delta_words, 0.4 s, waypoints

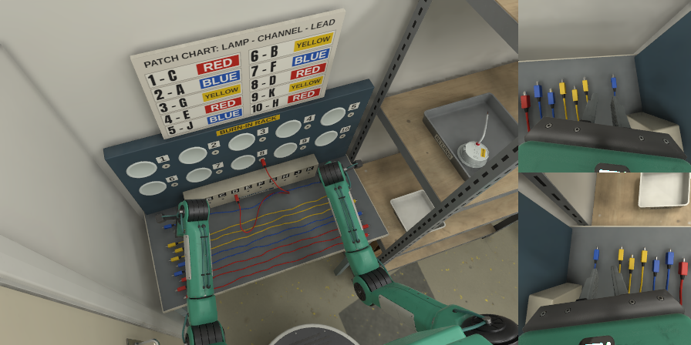R 304 1174 606, 30 89 34, 55 13 -82, 25. L -283 1172 416, -45 89 6, -3 -9 100, 25. Base. Camera 2031, 1 88 48, 100 -1 0

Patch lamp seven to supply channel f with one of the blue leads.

R right 11 down 32 away 46 tipnear 7 cw 9 tipright 1 close 2 L left 34 down 32 away 32 tipnear 4 ccw 8 tipright 3 close 2
